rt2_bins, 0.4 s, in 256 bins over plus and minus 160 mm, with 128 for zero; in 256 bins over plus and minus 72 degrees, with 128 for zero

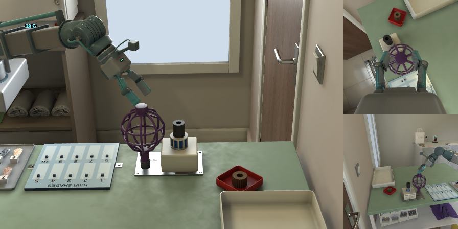R 719 -571 248, 60 -25 -76, -38 -92 0, 56. Camera 861 -1924 899, -4 88 -47, 100 2 -3

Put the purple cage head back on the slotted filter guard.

0 128 128 106 128 128 128 107
